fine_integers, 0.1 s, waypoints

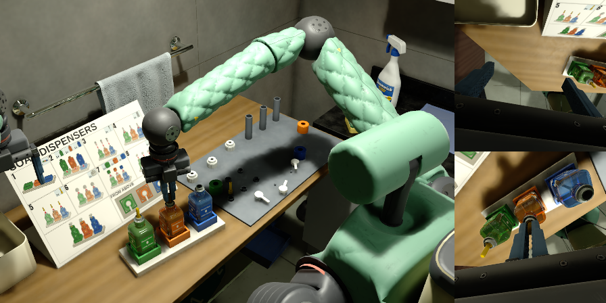R 532 228 988, 0 0 -100, -28 -96 0, 7. L 598 557 1137, 0 0 -100, 0 -100 0, 110. Camera -268 643 1776, 64 -48 -59, -60 -80 -1
53161,22769,98819,31091,-4396,-13,663,59806,55725,113735,-31414,-16,36,11000

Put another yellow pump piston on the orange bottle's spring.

53135,22764,98707,31104,-4595,-76,3163,59783,55721,113752,-31406,-16,23,11000
